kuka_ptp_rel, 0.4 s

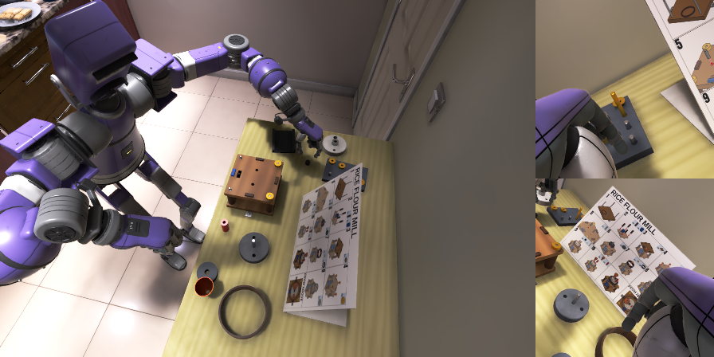R joints 137 69 -79 114 102 -77 12, 458 -215 1163, 0 0 -100, 80 61 0, 28, tips 15 17 124, 15 76 125, 6 44 74, -10 40 66. L joints 104 72 -80 102 61 -53 55, 578 341 966, 10 -18 -98, -97 -24 -6, 25, tips 15 -19 124, 15 -75 125, 6 -43 74, -10 -40 66. Torso joints 420. Base. Camera 771 -305 1786, -27 48 -83, 86 50 1

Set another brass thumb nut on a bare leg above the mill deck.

R: PTP_REL {A1 0.06, A2 -0.02, A3 0.04, A4 -0.05, A5 0.04, A6 -0.06, A7 -0.01}
L: PTP_REL {A1 -0.47, A2 -2.51, A3 -0.80, A4 -5.85, A5 -5.56, A6 -2.41, A7 14.41}
L: GRIP(25.1)
